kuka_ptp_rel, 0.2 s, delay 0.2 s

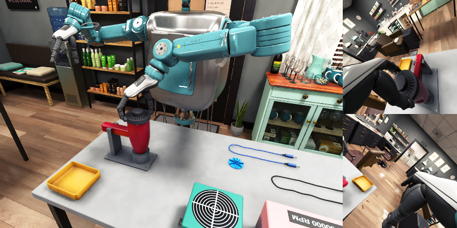R joints 42 76 -16 130 68 -69 32, 457 -309 347, 25 7 -97, 93 25 26, 72, tips 15 -12 123, 16 105 124, 6 44 74. L joints 103 32 -106 117 57 -57 65, 454 41 211, -1 1 -100, -84 55 1, 78, tips 15 -1 125, 24 -94 126, 7 -94 125. Torso joints 363. Base. Camera 873 420 518, -75 -44 -48, -51 86 1

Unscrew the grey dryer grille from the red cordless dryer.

R: PTP_REL {A1 0.31, A2 -0.10, A3 -0.01, A4 0.02, A5 0.09, A6 -0.28, A7 0.01}
R: GRIP(71.4)
L: PTP_REL {A1 -0.17, A2 -7.91, A3 0.80, A4 -4.92, A5 4.99, A6 -14.80, A7 20.10}
L: GRIP(63.4)
SET_torso({t1 -0.9})
